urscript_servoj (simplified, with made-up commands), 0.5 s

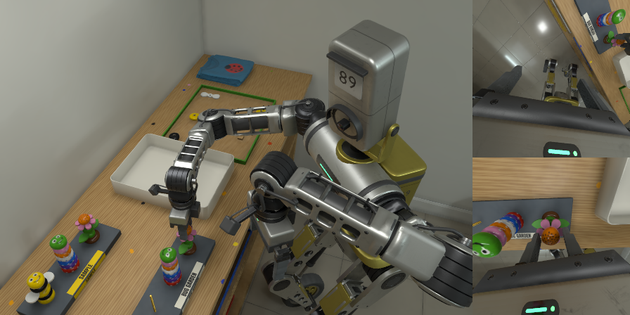R joints 76 29 -74 93 -102 100 89, 470 -113 128, 0 0 -100, -47 -88 0, 43. L joints 152 40 -120 101 136 -97 52, 358 186 400, 0 0 -100, 0 -100 0, 110. Torso joints 357. Base. Camera 563 589 1069, -24 -69 -69, -95 33 1
right: servoj([1.3295, 0.5121, -1.2863, 1.6168, -1.7787, 1.7409, 1.5482])
right: rq_move(155)
left: servoj([2.6564, 0.6967, -2.0912, 1.7642, 2.3774, -1.6965, 0.8992])
left: rq_move(0)
set_torso([0.357])
set_base([0.000, 0.000, 0.0000])

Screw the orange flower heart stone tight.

right: servoj([1.3685, 0.5219, -1.3404, 1.6171, -1.7431, 1.7029, 0.5301])
set_base([0.000, 0.000, -0.0001])
